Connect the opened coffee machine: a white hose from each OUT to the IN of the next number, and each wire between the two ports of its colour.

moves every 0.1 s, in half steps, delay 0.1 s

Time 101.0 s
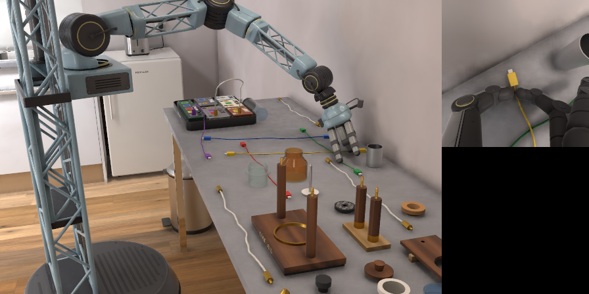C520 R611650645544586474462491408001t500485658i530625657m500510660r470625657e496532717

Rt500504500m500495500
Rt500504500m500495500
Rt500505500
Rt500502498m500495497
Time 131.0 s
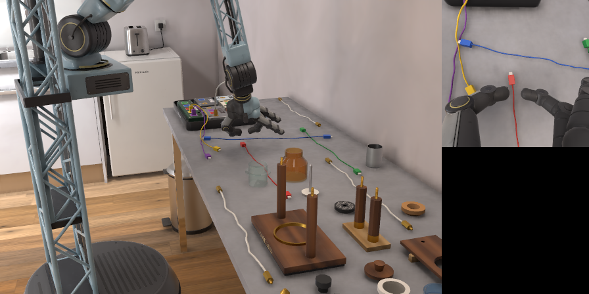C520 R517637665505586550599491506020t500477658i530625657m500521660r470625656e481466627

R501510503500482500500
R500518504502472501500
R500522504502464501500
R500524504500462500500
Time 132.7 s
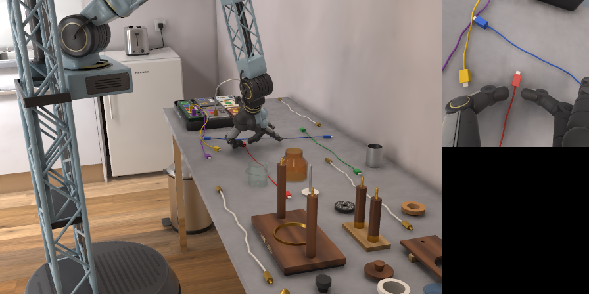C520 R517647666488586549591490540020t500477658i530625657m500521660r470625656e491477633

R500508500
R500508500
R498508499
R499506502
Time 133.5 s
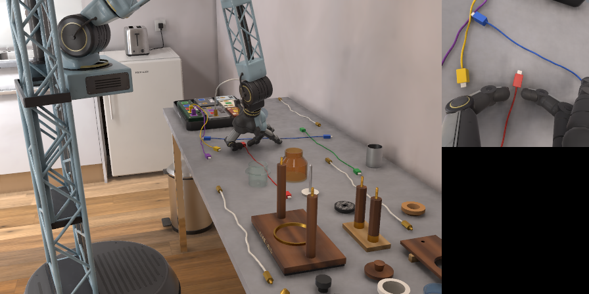C520 R516650666488586549591491540019t500478657i530625657m500521660r470625656e492479632

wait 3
Rt500499501
Rt500501501m500498500
Rt500504500m500495500
hold
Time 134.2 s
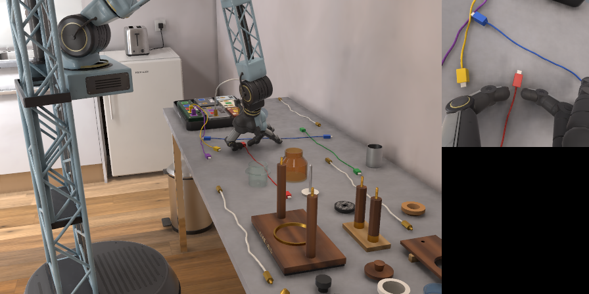C520 R517649666488586549591490540018t500478658i530625657m500520660r470625656e492479632

Rt500504500m500495500
Rt500503500m500495500
Rt500503500m500495500
Rt500503500m500495500
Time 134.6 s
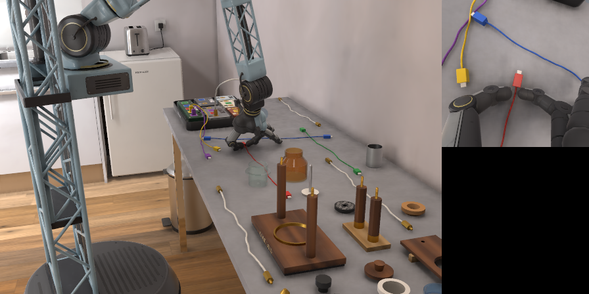C520 R517650666488586549591490540008t500482658i530625657m500513660r470625656e492479632

Rt500504500m500495500
Rt500504500m500495500
Rt500504500
Rt500504500m500495500
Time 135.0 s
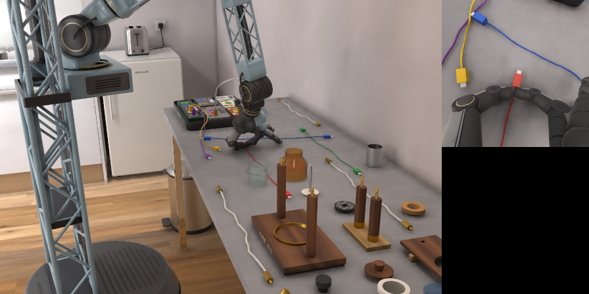C520 R517650666488586549591490540000t500486658i530625657m500508660r470625656e492479632

Rt500505500m500495500
hold
Rt500502499m500498499
Rt500504497i500498501m500493496r500498502
Rt500506495i500495505m500489493r500493506
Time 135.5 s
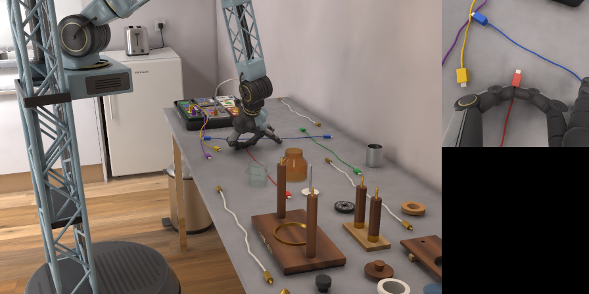C520 R517649666488586549591490540000t500488659i530625657m500507662r470625657e491479632

R500500500t500507495i500493506m500488492r500493506
R500494500t500505497i500492506m500491495r500493506
R500486500t500504498i500492506m500492496r500492506
R500476500i500492506r500492506
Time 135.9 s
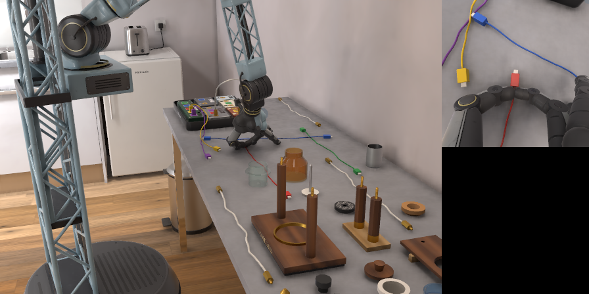C520 R517649666488586549591490540000t500488659i530616664m500506661r470618663e491479632

R499468502t500504497i500492505r500492506
R499460502i500492505r500492505
R500456500t500505497i500492505m500492495r500494504
R500462500i500492505r500497502
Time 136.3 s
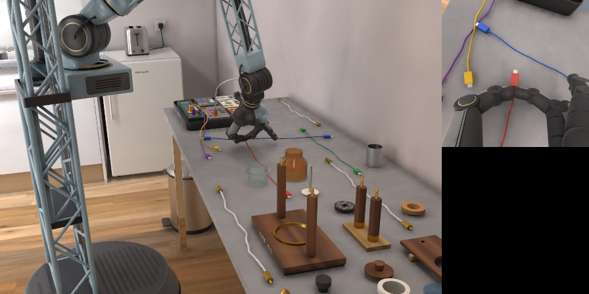C520 R517642667488586549591490540000t500488659i530607670m500506661r470607671e488473634

R500472500i500492504r500496502
R500486500m500491495r500498501
Ri500496502r500498501
Ri500496502r500497501
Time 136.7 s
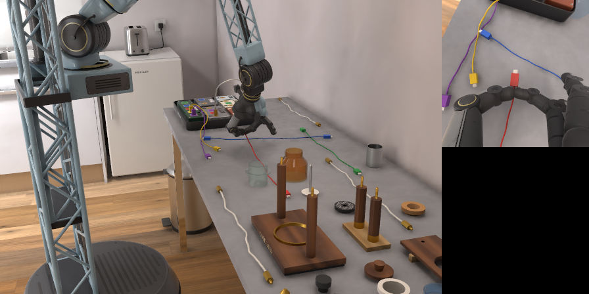C520 R517637666488586549591490540000t500488659i530598675m500506661r470604673e485469635

Rm500491494
Rt500506496r500497501
R499496502m500490494r500496502
R494482508496500498500r500495502
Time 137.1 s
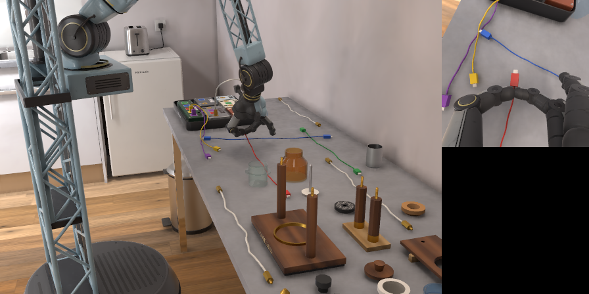C520 R517637666488586549591490540000t500488659i530595676m500506661r470600674e485469635

R488464516492498498500
R478440527488498497500r500497501
R474424536486498498500t500507496m500489493
R469410543484498497500m500488493
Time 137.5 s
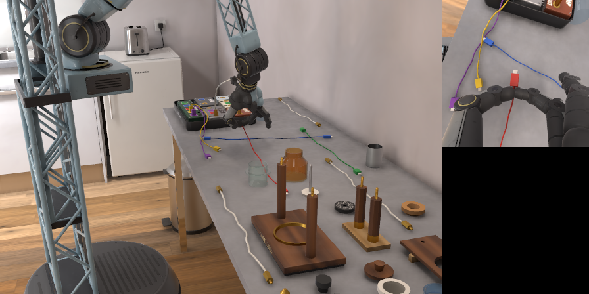C520 R514628670489589544591491541000t500488659i530595676m500506661r470595676e480461641

R466402548482496496500t500508495m500487492e405410592
R463398549480496495500
R462398548480496495500e386420572
R462396548479496497500e383428541
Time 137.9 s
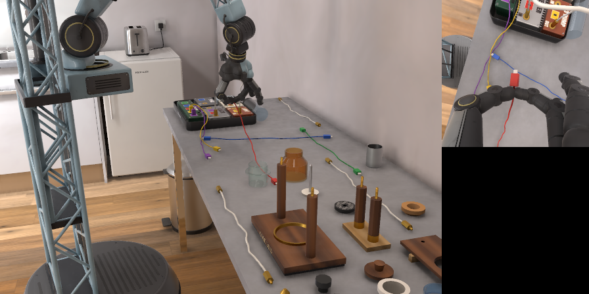C520 R507608679492595532590493544000t500488659i530595676m500506661r470595676e461443658

R461396550479496497500e380434520
R457404557477496491500e379444511
R451418561477498489500e382452510
R452444559478500485500e404468510
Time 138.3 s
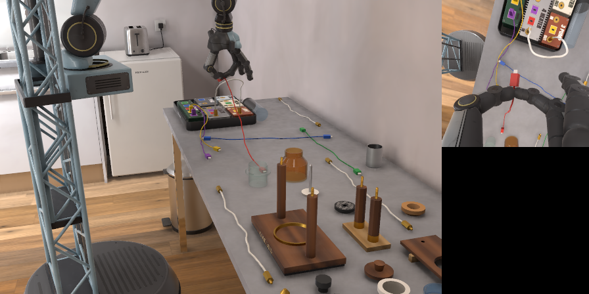C520 R498588690497599516588495546000t500488659i530595676m500506661r470595676e436429663

R457472553481502484500e432480512
R462490546484502483500e453488515
R463496544484502483500e463492518
R461500544484504483500e471494519
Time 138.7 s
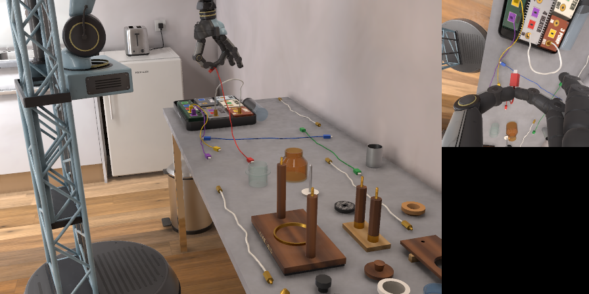C520 R490583700509600503588491546000t500488659i530595676m500506661r470595676e420424666

R464504543484504483500e481498522
R467506542485504484500e487500523
R467504542486504482500e491500524
R462506542486506482500e497502530
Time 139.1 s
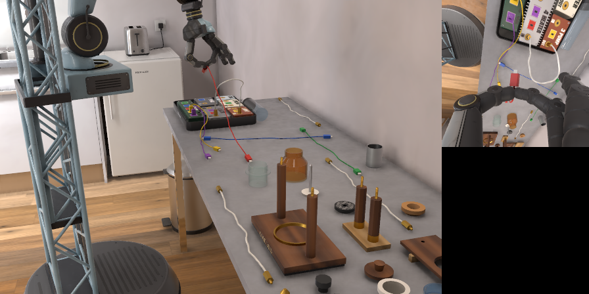C520 R483583708520598491588486545000t500488659i530595676m500506661r470595676e415423670

R461508544484506481500e506506534
R463508544483506481500e515510538
R465508545483506481500e523514544
R465518550482508482500e541524568
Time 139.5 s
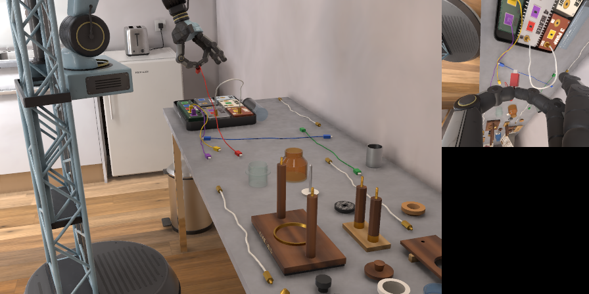C520 R476584717533592480587479544000t500488659i530595676m500506661r470595676e416424677

R467534555476512484500e556540596
R473548556474512485500e559554617
R484558548476510491500e549562625
R494564539478510496500e535566627
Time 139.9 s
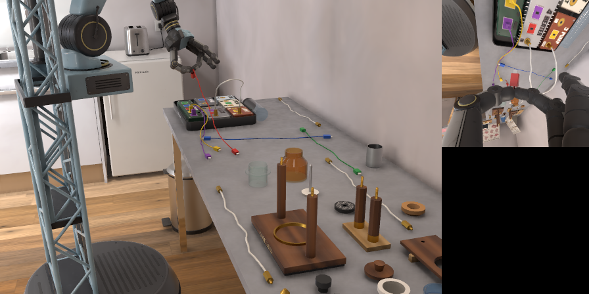C520 R470592728540583463588476541000t500488659i530595676m500506661r470595676e425432695

R503568535479510499500e521572628
R519576538479508497500e510580627
R536580541481504498500e500588626
R552580540486500498500e506588609
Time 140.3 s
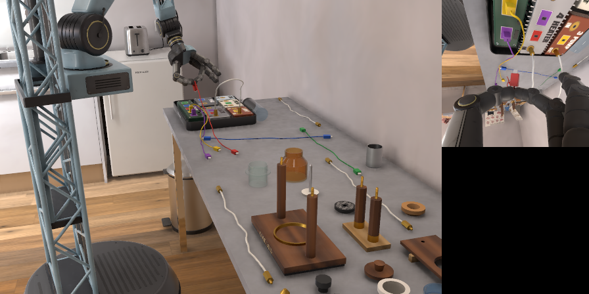C520 R472606735539576448590481539000t500488659i530595676m500506661r470595676e431446721

R563574539490498497500
R561560529495496497500
R550546521496496498500
R531528515
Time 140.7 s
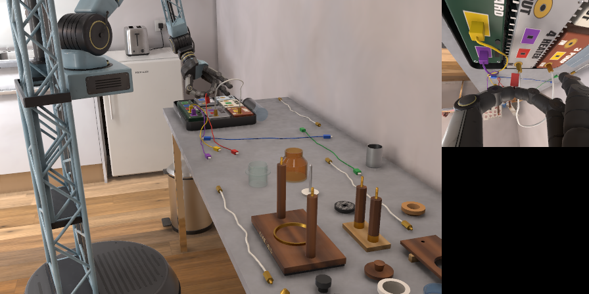C520 R484620742540571442590483541000t500488659i530595676m500506661r470595676e435464740

R520516509500496500500
R512508503
hold
hold
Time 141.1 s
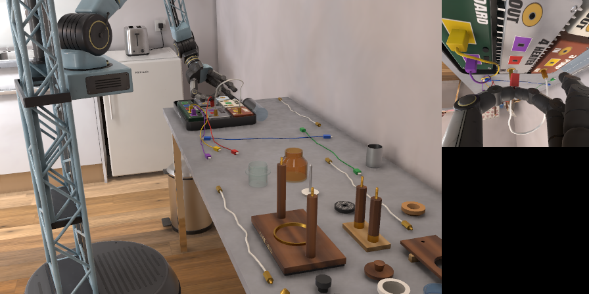C520 R488624744541571442589483542000t500488659i530595676m500506661r470595676e438469743

hold
hold
R497512507501500498500
R495526511
R497526507
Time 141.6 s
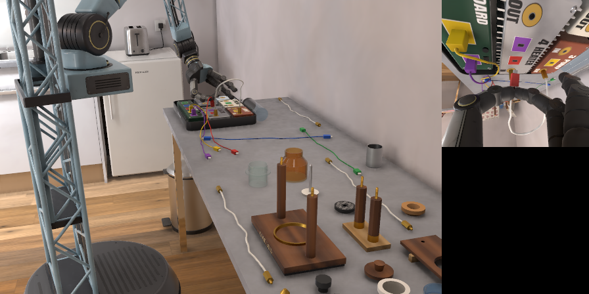C520 R488624744541571443589483542000t500488659i530595676m500506661r470595676e437469743

R502518501
R505510494
R506508492
R505506494
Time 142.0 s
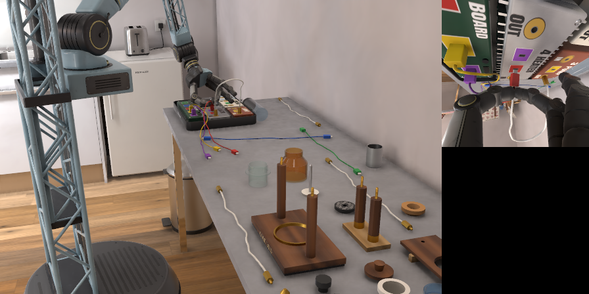C520 R488629745541571443589482542000t500488659i530595676m500506661r470595676e438473746

R502504496
R500502500
R499502502
R501500503504500502500
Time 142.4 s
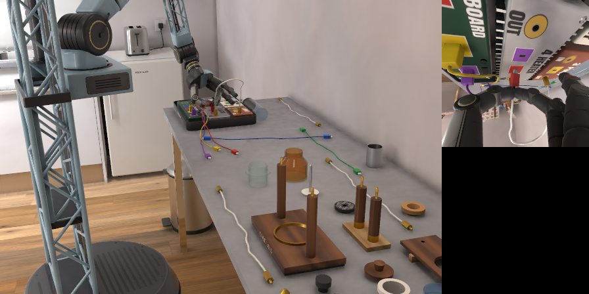C520 R488630744541571443589482542000t500488659i530595676m500506661r470595676e438473746

R500500504507498503500
R502498505510498507500
R503498508513496511500
R505498509516496512500
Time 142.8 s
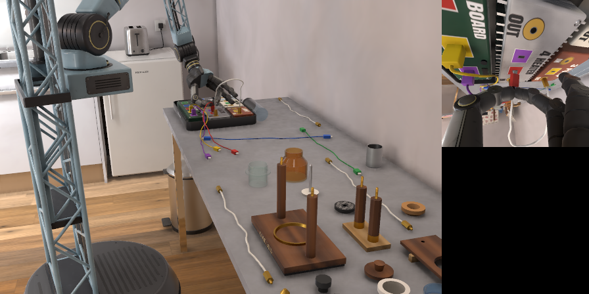C520 R488630745540574446589483542000t500488659i530595676m500506661r470595676e439471744

R505498509519498511500
R503498508517498510500
R503500508515498510500
R502500505510498507500
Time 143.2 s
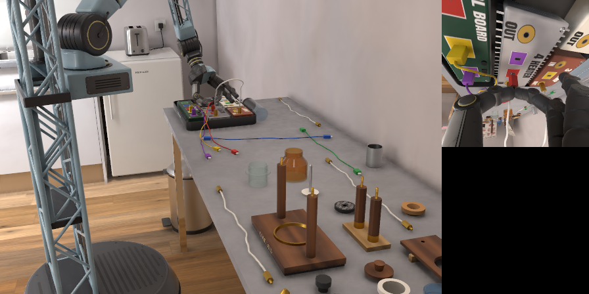C520 R489629747535583456589485543000t500488659i530595676m500506661r470595676e442466737

hold
R500502500502500501500
hold
hold
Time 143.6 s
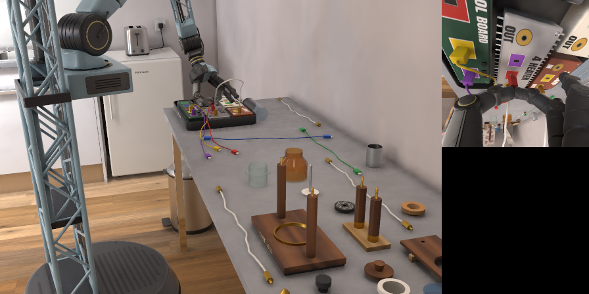C520 R489629748533585460589486543000t500488659i530595676m500506661r470595676e444464735

Rm500488492
R502504501t500506496m500490494
Rt500505497m500491495
R501506498m500492495
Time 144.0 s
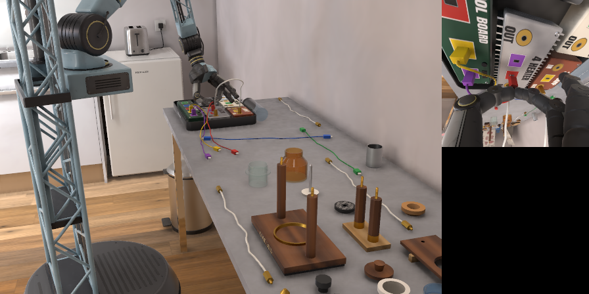C520 R489629748533586460589485543000t500488659i530595676m500506661r470595676e444464734

R499506497500498500500t500504498i500501499m500493496r500501500
R499506497500490500500i500504498r500504498
R500504500500480500500i500506497m500494497r500506497
R498506499500474500500t500503498i500507497r500507497
